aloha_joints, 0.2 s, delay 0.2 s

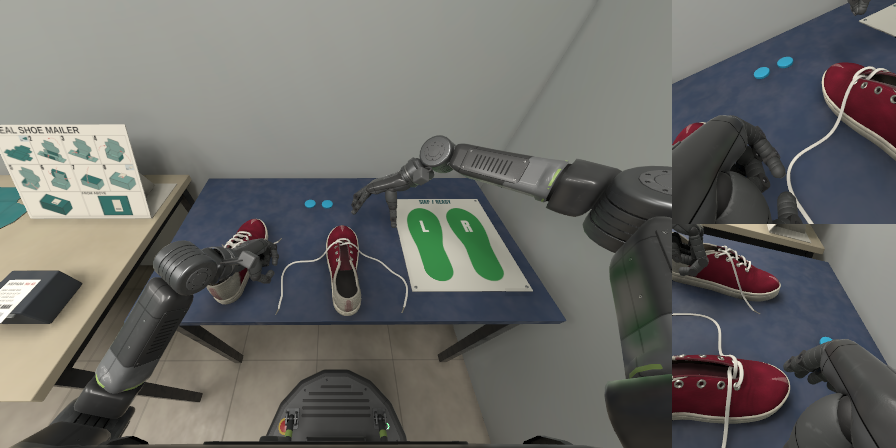R joints 94 37 -104 78 129 -52 -32, 523 -105 147, -27 14 -95, 47 88 0, 96, tips 15 -12 123, 21 104 125, 4 106 125, -13 107 122, -28 101 104. L joints 9 32 -13 133 37 -83 37, 384 156 96, -4 -35 -94, -99 10 1, 6, tips 18 -32 106, 18 -62 108, 7 -43 74, -10 -40 66, -21 -39 60. Torso joints 275. Base. Head 0 46. Camera 99 0 602, 66 0 -75, 0 -100 0
[0.158, 0.565, -0.223, 2.316, 0.642, -1.444, 0.647, 0.06, 0.018, -0.032, 0.106, 0.018, -0.062, 0.108, 0.007, -0.043, 0.074, -0.010, -0.040, 0.066, -0.021, -0.039, 0.060, 1.642, 0.649, -1.810, 1.353, 2.247, -0.902, -0.564, 1.00, 0.015, -0.012, 0.123, 0.021, 0.104, 0.125, 0.004, 0.106, 0.125, -0.013, 0.107, 0.122, -0.028, 0.101, 0.104, 0.275, 0.000, 0.000, 0.000, -0.001, 0.800]

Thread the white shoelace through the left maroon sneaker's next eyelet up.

[0.194, 0.649, -0.234, 2.190, 0.945, -1.350, 0.342, 0.06, 0.018, -0.032, 0.107, 0.018, -0.062, 0.108, 0.007, -0.043, 0.073, -0.010, -0.040, 0.066, -0.021, -0.040, 0.059, 1.642, 0.649, -1.810, 1.353, 2.247, -0.902, -0.565, 1.00, 0.016, -0.012, 0.123, 0.021, 0.106, 0.125, 0.004, 0.106, 0.125, -0.013, 0.107, 0.122, -0.028, 0.104, 0.102, 0.275, 0.000, 0.000, 0.000, -0.001, 0.800]
